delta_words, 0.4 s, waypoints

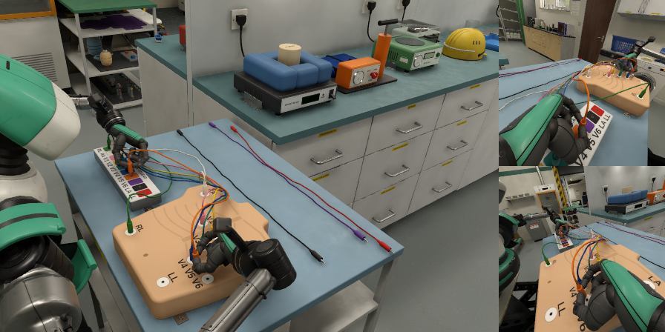R -80 600 589, -73 68 8, 8 -3 100, 1, tips 19 35 106, 19 57 107, 7 45 63, -10 43 56, -22 42 51. L -297 622 940, 2 68 -74, -100 3 1, 1, tips 18 -36 106, 18 -59 108, 7 -46 62, -10 -43 55, -22 -42 50. Base. Camera 1523, 3 53 84, 100 -5 0

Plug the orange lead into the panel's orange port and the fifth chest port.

R right 1 down 3 tipaway 0 close 1t501505498i500494497m500500500r500500500l501500500 L right 0 tipaway 0 close 1t501487492i502512493m500501501r500500500l500500500 B500500500
